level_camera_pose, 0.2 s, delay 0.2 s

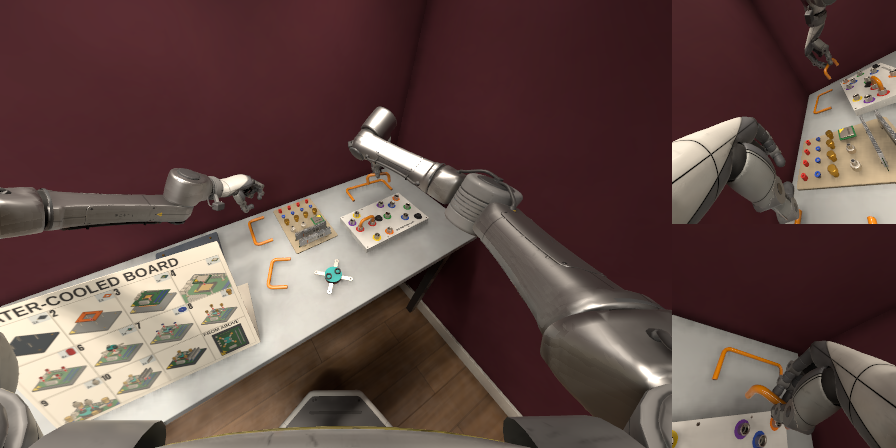R 156 487 713, 21 97 -11, 7 9 99, 7, tips 16 37 134, 26 61 135, 7 59 135, -11 46 60. L -274 518 576, 18 96 22, -52 28 -81, 12, tips 16 -31 122, 18 -71 123, 7 -47 80, -11 -43 71. Base. Camera 1456, 0 74 68, 100 0 0
R539622428521597489507509599007t500500500i500500500m500500500r500500500 L431629394518596522448528419012t500500500i500500500m500500500r500500500 B500500500

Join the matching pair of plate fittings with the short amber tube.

R548624424513599490534505594000t497515495i499495498m499490495 Lr500499500
